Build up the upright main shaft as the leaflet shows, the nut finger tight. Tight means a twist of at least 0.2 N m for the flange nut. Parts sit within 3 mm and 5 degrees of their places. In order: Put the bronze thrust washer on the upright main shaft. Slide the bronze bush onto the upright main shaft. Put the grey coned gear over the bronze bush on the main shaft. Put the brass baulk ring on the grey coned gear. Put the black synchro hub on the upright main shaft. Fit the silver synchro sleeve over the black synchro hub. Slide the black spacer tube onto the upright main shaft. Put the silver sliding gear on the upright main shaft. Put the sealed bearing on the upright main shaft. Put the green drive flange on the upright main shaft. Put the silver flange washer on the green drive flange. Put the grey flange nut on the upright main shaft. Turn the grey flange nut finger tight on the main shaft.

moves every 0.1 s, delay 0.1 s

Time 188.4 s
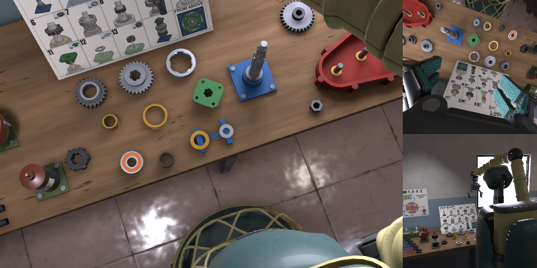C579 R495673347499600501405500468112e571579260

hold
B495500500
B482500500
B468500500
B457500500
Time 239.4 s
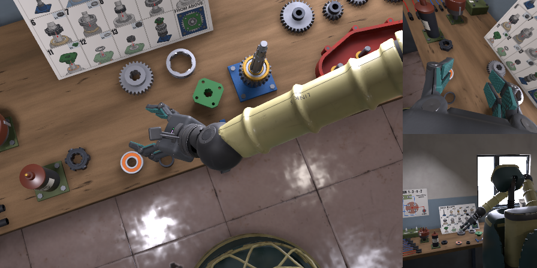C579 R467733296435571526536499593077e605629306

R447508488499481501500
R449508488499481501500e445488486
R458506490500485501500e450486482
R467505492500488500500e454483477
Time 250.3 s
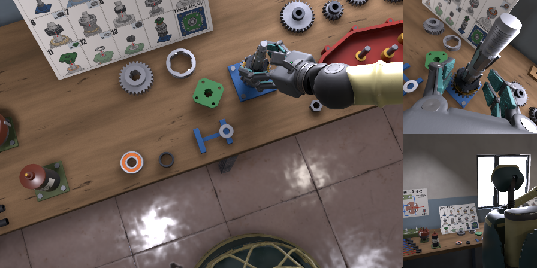C579 R534736337447571547566500575072e666636287

R520478472e524489467
R504480473500501499500e508487480
R485485474500503499521
R468489475500503499500
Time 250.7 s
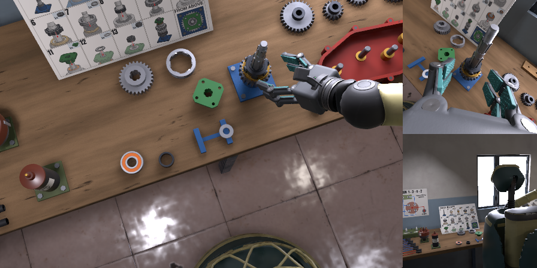C579 R541726325447570547566500575072e676632275

R457490475500503500500
R453491476500504500500
R452494480500504500500e441478521
R450498490500504500500e438485523
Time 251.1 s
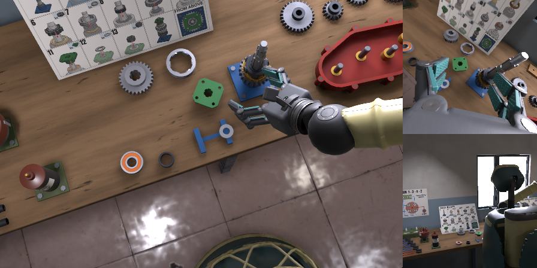C579 R524722315450571550571499571093e657622281

R451504503500505501500
R456511518500505501500
R464516531500504501500
R473520540500503501500e467517525
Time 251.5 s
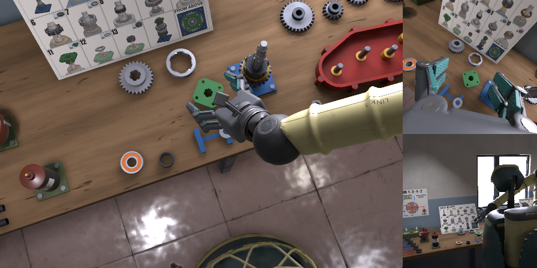C579 R503724315455571554576499565093e630617291

R478522545500503500500e475522526
R482523547500504500500
R483523545501503501500
R486523539501503501500
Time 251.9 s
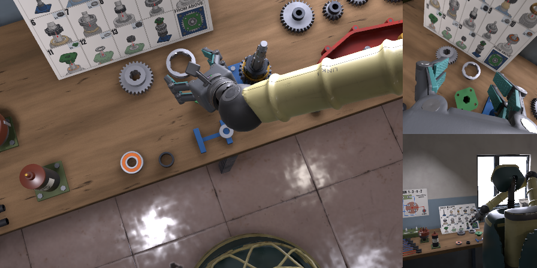C579 R492733333458572556580500560093e616624301

R489523531e484522517
R493519520501501500500e491519514
R498513510
R501506504
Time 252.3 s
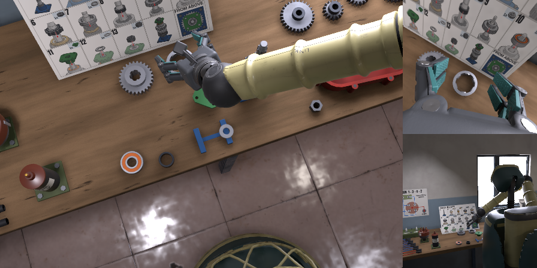C579 R486743347459571557581500558093e608633308

hold
hold
hold
hold
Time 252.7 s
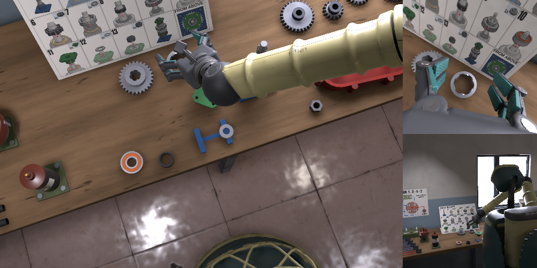C579 R486745348459571558581500558093e608634309

hold
R499505501
R497510502
R495518504500499500500
R495523505
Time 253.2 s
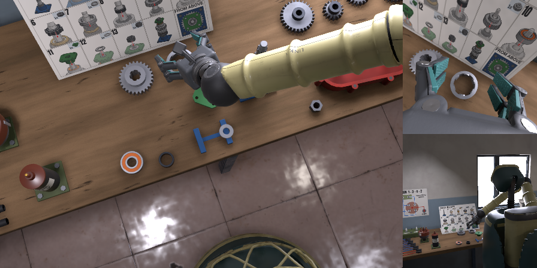C579 R485748348459571558581500558093e607636310

R497522504500499500500e496520512
R498519502
R499514500
R499510500
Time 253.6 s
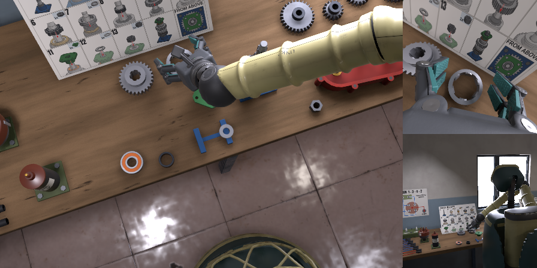C579 R484757350458571557581500559093e604643315

R500506500
hold
hold
R500499499500500500460
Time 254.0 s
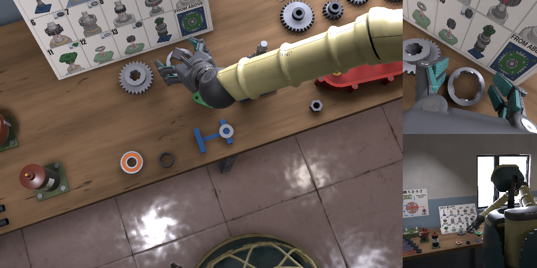C579 R484759350458571557581500559093e604645316

R500499499500500500460
R500499500500500500460
R499500500500500500460
R499500500500500500490
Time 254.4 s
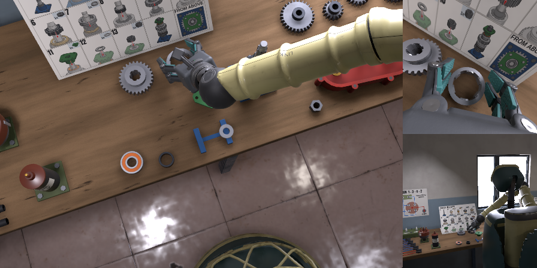C579 R484759350458571557581500559075e604645316

R500500500500500500490
R500500500500500500490
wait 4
R500495500
R500488500
R500476499e505483490
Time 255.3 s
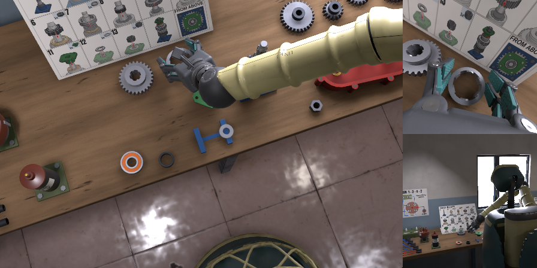C579 R484758350458571557581500559075e604645316

R501465499e508476486
R505456499500501500500e511468480
R509451497500502500500e514465476
R515452495500503500500e518466473
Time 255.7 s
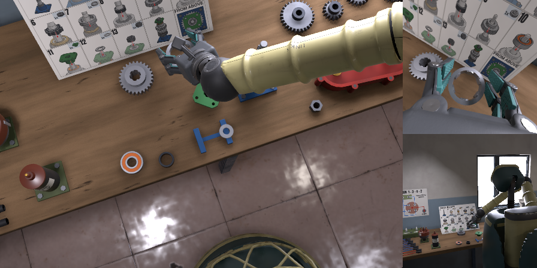C579 R486742350459571557581500558075e607634310

R521453495500505500500e522468472
R527457494500506500500e526472472
R531459493500507499500e529474472
R532460493500507499500e530477471
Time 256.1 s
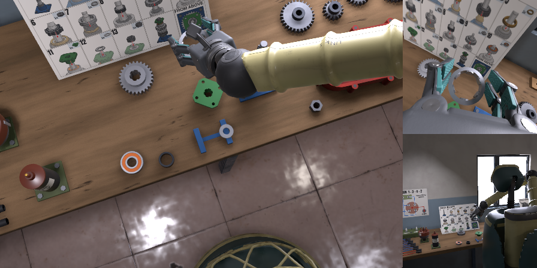C579 R496723347463570560585500552075e618621298

R533460493500508500500e530479470
R534462492500508500500e531482470
R534464492500508499500e531485471
R533471492500508499500
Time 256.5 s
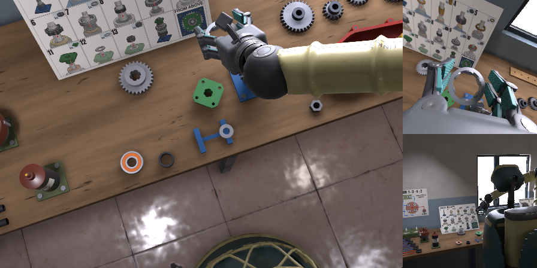C579 R510706344469570564590500543075e632612285

R532478493500507499500
R531489493500506500500
R529499493499505500500e524503490
R523504496
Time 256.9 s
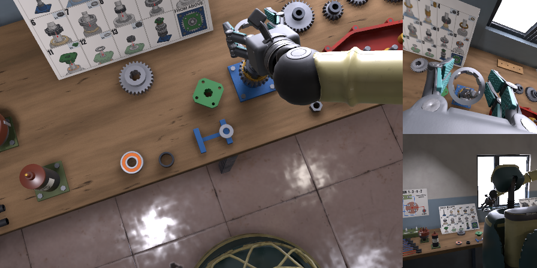C579 R524698340476570567594500534075e644609275

R514505497
R505503498
hold
hold
